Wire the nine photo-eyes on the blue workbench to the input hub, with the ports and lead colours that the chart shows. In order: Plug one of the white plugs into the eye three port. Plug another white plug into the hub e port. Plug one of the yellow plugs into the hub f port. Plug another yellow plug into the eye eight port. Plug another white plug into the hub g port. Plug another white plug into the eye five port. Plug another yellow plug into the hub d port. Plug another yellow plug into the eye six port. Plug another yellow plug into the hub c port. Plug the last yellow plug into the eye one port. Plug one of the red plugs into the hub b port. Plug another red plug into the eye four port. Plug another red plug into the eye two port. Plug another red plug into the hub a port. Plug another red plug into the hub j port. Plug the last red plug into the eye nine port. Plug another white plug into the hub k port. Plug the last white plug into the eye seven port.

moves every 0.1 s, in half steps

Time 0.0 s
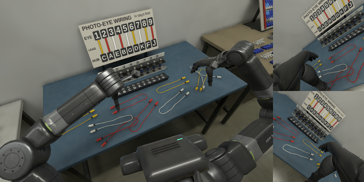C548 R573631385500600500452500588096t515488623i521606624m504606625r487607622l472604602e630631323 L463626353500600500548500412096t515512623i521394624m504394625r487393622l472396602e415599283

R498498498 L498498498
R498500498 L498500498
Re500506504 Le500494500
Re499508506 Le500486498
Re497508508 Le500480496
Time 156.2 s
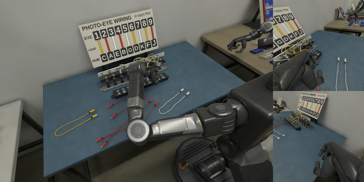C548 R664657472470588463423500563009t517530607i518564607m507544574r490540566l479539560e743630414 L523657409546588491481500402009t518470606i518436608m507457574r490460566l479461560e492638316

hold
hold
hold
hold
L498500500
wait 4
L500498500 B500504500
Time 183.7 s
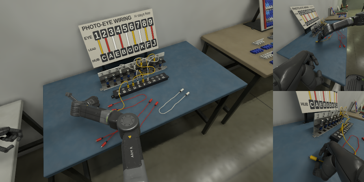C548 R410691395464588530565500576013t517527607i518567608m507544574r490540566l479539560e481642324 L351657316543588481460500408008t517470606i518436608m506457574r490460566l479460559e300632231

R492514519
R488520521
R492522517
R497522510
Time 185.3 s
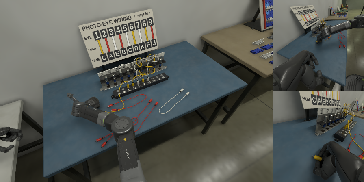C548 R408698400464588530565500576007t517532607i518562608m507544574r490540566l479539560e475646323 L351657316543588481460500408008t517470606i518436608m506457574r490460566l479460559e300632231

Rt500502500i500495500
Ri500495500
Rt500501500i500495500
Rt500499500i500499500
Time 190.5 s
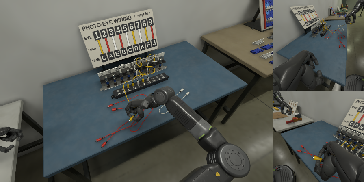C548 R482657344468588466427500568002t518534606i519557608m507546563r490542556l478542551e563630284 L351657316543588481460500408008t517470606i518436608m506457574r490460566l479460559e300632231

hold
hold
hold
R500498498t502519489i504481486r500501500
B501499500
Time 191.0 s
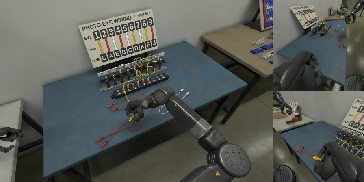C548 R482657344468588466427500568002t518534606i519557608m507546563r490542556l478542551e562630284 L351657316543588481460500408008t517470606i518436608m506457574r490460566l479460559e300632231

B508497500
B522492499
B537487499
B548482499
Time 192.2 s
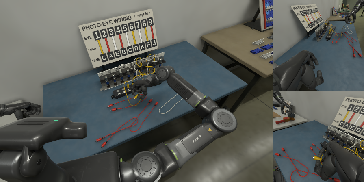C548 R489656377468589466427500569002t518534606i519557608m507546563r490543556l478542551e569630317 L357657351543588481459500409008t517470606i518436608m506457574r490460566l479460559e306631265

hold
hold
hold
hold
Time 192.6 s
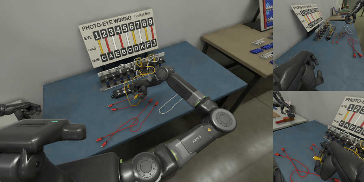C548 R489657378468588466428500569002t518534606i519557608m507546563r490543556l478542551e568630318 L357657352543588481459500409008t517470606i518436608m506457574r490460566l479460559e306632266

hold
R489496505508496499500
R478496518519492496500
R458494533533484494500
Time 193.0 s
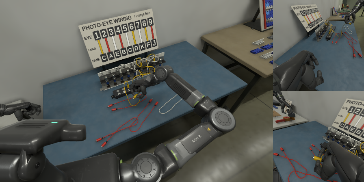C548 R487657380470590470426497567002t518534606i519557608m507546563r490543556l478542551e568630320 L357657351543588481459500409008t517470606i518436608m506457574r490460566l479460559e306632266

R442492548546480489500
R431490555556476488500
R427490558558474489500
R427492558560472489500
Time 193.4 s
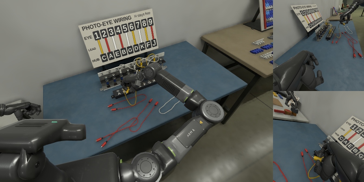C548 R477656390478597494417485554002t518534606i519557608m507546563r490543556l478542551e561630330 L357657351543588481459500409008t517470606i518436608m506457574r490460566l479460559e306632266

R427494558560472487500e456498547
R429494558562474487500e457498543
R429494558562474489500e457502541
R431498558562472489500
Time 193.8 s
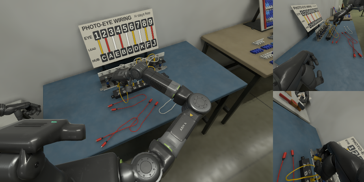C548 R460655405485593534406476525002t518534606i519557608m507546563r490543556l478542551e552630339 L357657351543588481459500409008t517470606i518436608m506457574r490460566l479460559e306632266

R431498560562472489500
R431498560562472489500
R433498561560474489500
R437502561558474489500
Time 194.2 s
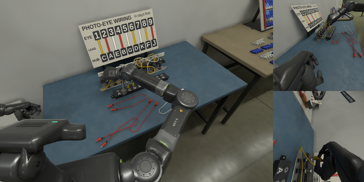C548 R446654419483573566402480497002t518534606i519557608m507546563r490543556l478542551e542633347 L357657351543588481459500409008t517470606i518436608m506457574r490460566l479460559e306632266

R440508566556476488500e444518530
R450518571550478490500
R464528572541482493500
R476536568529488495500
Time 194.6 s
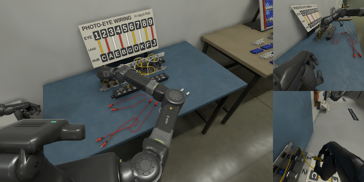C548 R435656433476550583403492477002t518534606i519557608m507546563r490543556l478542551e531638352 L357657351543588481459500409008t517470606i518436608m506457574r490460566l479460559e306631266

R485536557518492498500
R492526537
R498518520
R501504506502500500500
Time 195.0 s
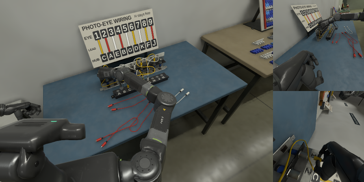C548 R433662442473543586404494473002t518534606i519557608m507546563r490543556l478542551e524644354 L357657351543588481459500409008t517470606i518436608m506457574r490460566l479460559e306631266

hold
hold
hold
hold
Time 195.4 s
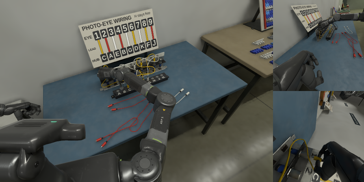C548 R433662442473543586404495473002t518534606i519557608m507546563r490543556l478542551e523645354 L357657351543588481459500409008t517470606i518436608m506457574r490460566l479460559e306631266

R502498498
hold
R504496496
hold
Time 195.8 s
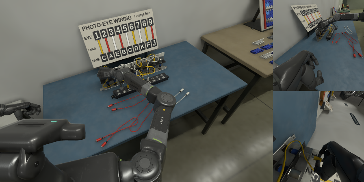C548 R433662442473543586404495473002t518534606i519557608m507546563r490543556l478542551e524645354 L357657351543588481459500409008t517470606i518436608m506457574r490460566l479460559e306631266

hold
Ri505481485
hold
R502498498
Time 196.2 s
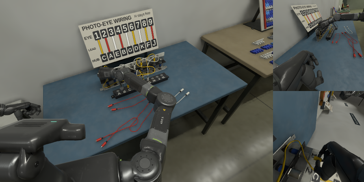C548 R433662442473543586404495473002t518534606i518557608m507546563r490543556l478542551e524644354 L357657351543588481459500409008t517470606i518436608m506457574r490460566l479460559e306631266

R502504500504500502500t502517491i504482486
R502512502506500503500t502512494i503486490m500500499r500501499
R502516500t501507497i502490493
R502510500502500502500
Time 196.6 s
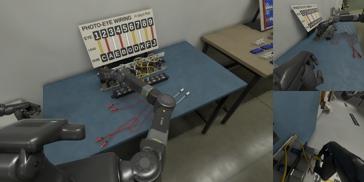C548 R433664443473541587404494473002t518534606i519557608m507546562r490544555l478542550e524647354 L357657351543588481459500409008t517470606i518436608m506457574r490460566l479460559e306631266

R502508498500500504500
R502510498499500506500
R504510498499500506500t501509496m500500501r500499500
R502510500497500506500t502511495i503488492
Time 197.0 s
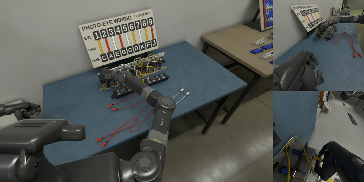C548 R433666443471540587404491473002t517534606i518557608m507545562r490543555l478542550e524649353 L357657351543588481459500409008t517470606i518436608m506457574r490460566l479460559e306631266

R502510500t502513494i503486491
Rt503515492i504485489
R500508498500500500500t503517491i504483487
Rt503519490i504482486
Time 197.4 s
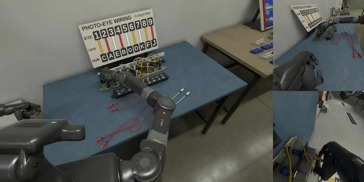C548 R433666443471540587404489473002t517534606i519557607m507546563r490543555l478542550e523650353 L357657351543588481459500409008t517470606i518436608m506457574r490460566l479460559e306632266

hold
R500508498500500502500
R498514496498500504500
R498518496497500506500
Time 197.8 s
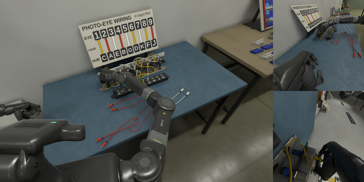C548 R433666443471539587404487473002t517534606i519557607m507546563r490543555l478542550e523651353 L357657351543588481459500409008t517470606i518436608m506457574r490460566l479460559e306632266

R498524496497500508500
R498526498
R498528498
R498528498498498500500
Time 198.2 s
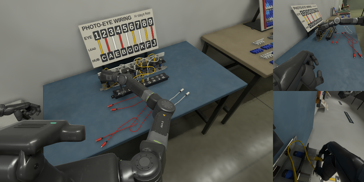C548 R433668443469539587405484474002t515534606i519557608m507546563r490543555l478542550e523654352 L357657351543588481459500409008t517470606i518436608m506457574r490460566l479460559e306631266

R498522498
hold
hold
R496506496501500488500t503510496i502490494e505470509
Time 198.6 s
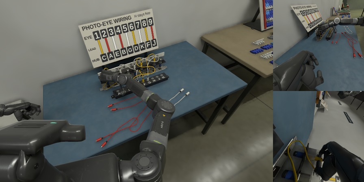C548 R433668443469538587405484473002t515534606i519557608m507546563r490543555l478542550e523655352 L357657351543588481459500409008t517470606i518436608m506457574r490460566l479460559e306632266

R497494494503500478500t501500500i500499500
R497492494502498482500t500499500i500501500
Rt499498500i499502500
R498494496502500498500t499498499i499503500
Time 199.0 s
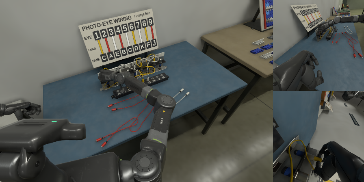C548 R433668442472541587404493473005t515532607i519558608m507546563r490543555l478542550e524648353 L357657352543588481459500409008t517470606i518436608m506457574r490460566l479460559e306632266

R501494494t499497500i499503500
R503492488t499496501i499504500
R508492479t499497500i500502500
R515482459498502502500t500499499i500503500m500499502r500499502l500499501
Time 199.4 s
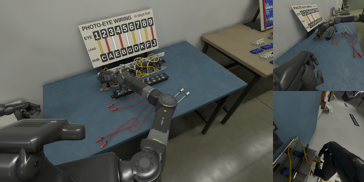C548 R433666440473540588404494473011t514528607i518562608m507545563r490543555l478542550e526646353 L357657351543588481459500409008t517470606i518436608m506457574r490460566l479460559e306632266

R521472440492504503500t502502499m500498506r500499504l500499503
R527456421485508506500m500498507r500498507l501498506e559476477
R528450413477512507500t502501500m500499507l500499504e556494472
R528456417468518512500m499500506r500499503
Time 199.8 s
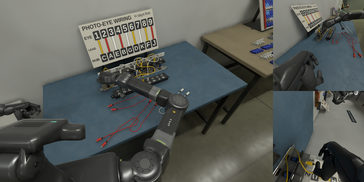C548 R438659424476549584403487480009t516530606i518564608m507543571r490541562l478540556e537642349 L357657351543588481459500409008t517470606i518436608m506457574r490460566l479460559e306631266

R524474428462522514500t501500500r500500502l500500502
R518496446456526517500r500500502
R514516461450530518500r500500502
R512526469447530520500r500500502l501500502
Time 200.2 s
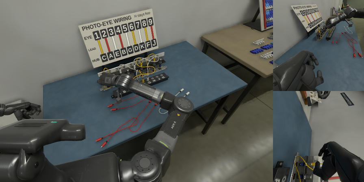C548 R442660414484570569404473504009t517530606i518564608m506543574r490540564l478540557e541644346 L357657351543588481459500409008t517470606i518436608m506457574r490460566l479460559e306631266

R511530471450530518500r500500502
R511530471450530518500
R511530473450530518500l500499501
R511530473450528518500
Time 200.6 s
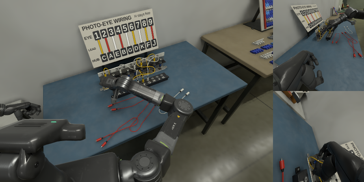C548 R443667408485588545412467534009t517530606i518564608m506543574r490540566l479539559e541647345 L357657351543588481459500409008t517470606i518436608m506457574r490460566l479460559e306631266

R513532473450528518500
R515532474450530518500
R515532474449530520500e509508493
R515532474449530520500
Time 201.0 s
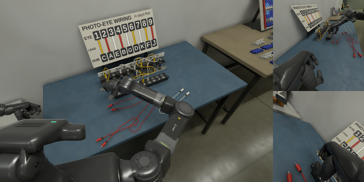C548 R445673402480596520423472558009t517530606i518564608m506543574r490540566l478539559e542650343 L357657351543588481459500409008t517470606i518436608m506457574r490460566l479460559e306632266

R515534476450530518500
R515536476452528517500
R515540478452528517500
R512546483456526515500
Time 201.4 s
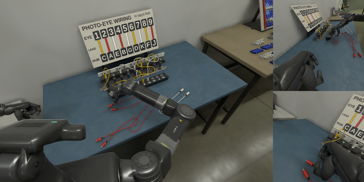C548 R447681396469595492440486579009t517530606i518564608m506543574r490540566l478539559e544653341 L357657351543588481459500409008t517470606i518436608m506457574r490460566l479460559e306632266

R509552491462522514500
R505548494475514511500
R502536498483510508500
R502516498
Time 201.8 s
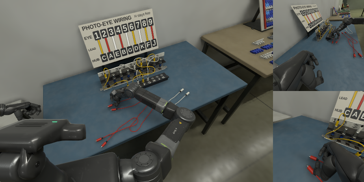C548 R448690395459588477451499587009t517530606i518564608m506543574r490540566l478539559e544657339 L357657351543588481459500409008t517470606i518436608m506457574r490460566l479460559e306632266

hold
R502498498500500500500
hold
hold
R494502499496500498500t500501500
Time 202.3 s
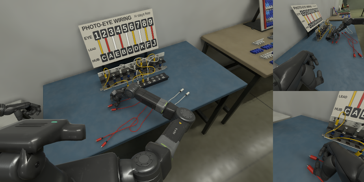C548 R448691395459588477451500587009t517530606i518564608m506543574r490540566l478539559e544657339 L357657351543588481459500409008t517470606i518436608m506457574r490460566l479460559e306632266

R486506498491500495500
R474514499483500490500
R472522499481500488500
R478526499487500490500
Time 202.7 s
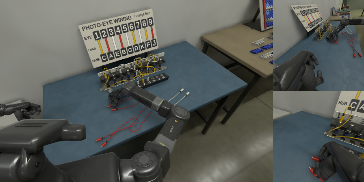C548 R444693395464588468451511587008t517530606i518564608m506543574r490540566l478539559e538658344 L357657351543588481459500409008t517470606i518436608m506457574r490460566l479460559e306632266

R490526499493500495500
R498520498
R502514498
hold
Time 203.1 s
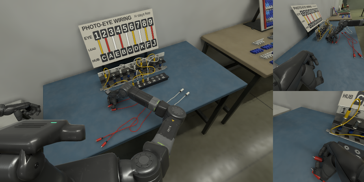C548 R442697394466588466451514586008t517530606i518564608m506543574r490540566l478539559e535659344 L357657351543588481459500409008t517470606i518436608m506457574r490460566l479460559e306632266

hold
Rr500500501
hold
hold
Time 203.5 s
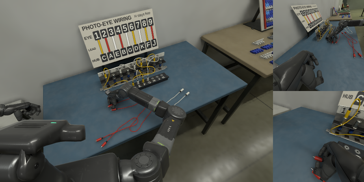C548 R442697394466588467452514586008t517531606i518564608m506543574r490540566l478539559e535659344 L357657351543588481459500409008t517470606i518436608m506457574r490460566l479460559e306632266

hold
Rt500505500i500495500
hold
Ri500495500
Ri501495500
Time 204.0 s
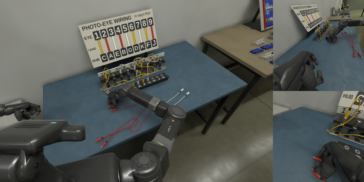C548 R442697394466588466452514586003t518534606i518560608m506543574r490540566l478539559e535659344 L357657351543588481459500409008t517470606i518436608m506457574r490460566l479460559e306632266

Ri501495500
Rt500501498i500496497r500501500
Rt501509494i501490493m500500498r500501498l501501498
Rt502517489i503484488m501500497r500500497
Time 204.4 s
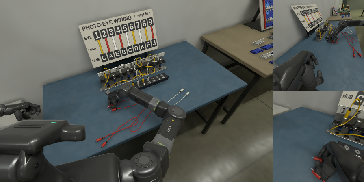C548 R442697394466588467452514586002t517534606i518558608m506543573r490540565l479539559e535659344 L357657351543588481459500409008t517470606i518436608m506457574r490460566l479460559e306632266

Rt503519488i504483488r500500497l501501497
Rt503521488i504481488m500500497r500500497
Rm500500497r500500497l500500498
Rt503521487m500500497r500500497l500500498
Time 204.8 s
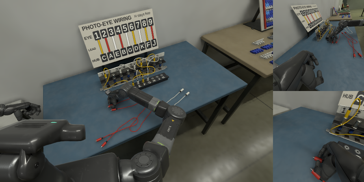C548 R442698394466588466452514586002t518534607i519557608m506543569r490540561l479540556e535659344 L357657351543588481459500409008t517470606i518436608m506457574r490460566l479460559e306632266

R502502500m500500497r500500497l500500498
R498502502
R490502503m500500497r500501498l500501498
R481500506
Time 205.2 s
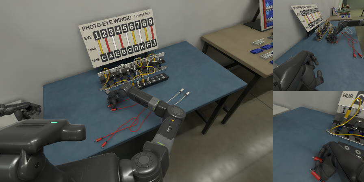C548 R442697395466588466452515586002t518534607i519557608m506543566r490540558l479540553e534659345 L357657351543588481459500409008t517470606i518436608m506457574r490460566l479460559e306632266

R477502505
R479502504m500501498r499501499l500501498
R484502502t502519488i504482488
Rt502521487i504481487r500501499
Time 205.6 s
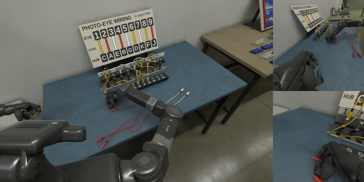C548 R439697395465588467453514587002t518534607i519557608m507544564r490541557l478541551e532660346 L358657351543588481459500409008t517470606i518436608m506457574r490460566l479460559e306632266

R494502503m500501499r500501499
hold
Rr500501499
Rt502516490i503485490
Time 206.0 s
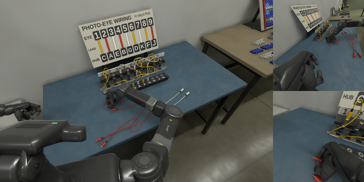C548 R438697395465588468454514588003t518534607i518557608m506545563r490542556l478542550e532660346 L357657351543588481459500409008t517470606i518436608m506457574r490460566l479460559e306632266

Rt500506497i501494497
Rt500499500i500501500r500499500
Rt500498500
Rt500498500i499502500
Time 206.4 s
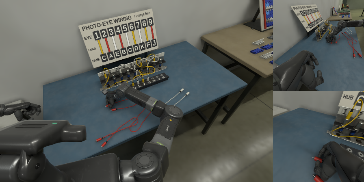C548 R438697395465588468454514588004t518533607i519558608m506545563r490542556l478542550e532660346 L357657351543588481459500409008t517470606i518436608m506457574r490460566l479460559e306632266

Rt500497500i499503500
Rt500495500i499507500m500499502r500500502l500499501
Rt500497500m500498506r500501504l500499504
Rm500498507r500499505l501498508
